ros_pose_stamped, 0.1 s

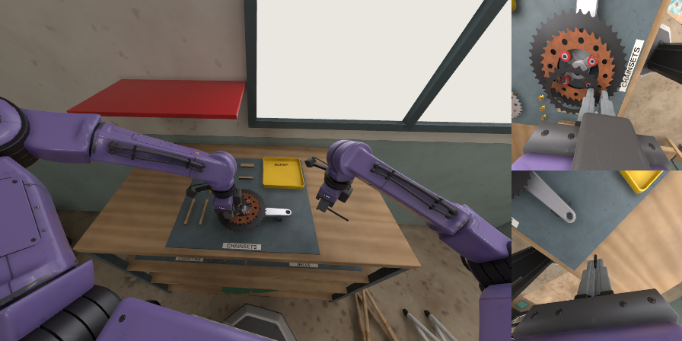R 470 -130 123, 0 0 -100, 89 -45 0, 4. L 398 167 94, 1 -1 -100, -99 -17 -1, 13. Base. Head 13 46. Camera 129 16 599, 68 15 -72, 22 -98 0
right_pose: {position: {x: 0.4700, y: -0.1299, z: 0.1235}, orientation: {x: 0.852, y: 0.523, z: 0.000, w: 0.001}}
right_gripper: {position: 0.0042}
left_pose: {position: {x: 0.3983, y: 0.1671, z: 0.0940}, orientation: {x: 0.764, y: -0.645, z: 0.005, w: 0.000}}
left_gripper: {position: 0.0128}
base: {forward: 0.0000, left: 0.0000, turn_left: 0.000}
head: {pan: 0.220, tilt: 0.800}

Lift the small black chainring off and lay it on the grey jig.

right_pose: {position: {x: 0.4699, y: -0.1292, z: 0.1236}, orientation: {x: 0.852, y: 0.523, z: 0.000, w: 0.001}}
right_gripper: {position: 0.0000}
left_pose: {position: {x: 0.3901, y: 0.2232, z: 0.0920}, orientation: {x: 0.764, y: -0.645, z: 0.004, w: 0.000}}
left_gripper: {position: 0.0002}
base: {forward: 0.0002, left: 0.0000, turn_left: 0.000}
head: {pan: 0.218, tilt: 0.801}
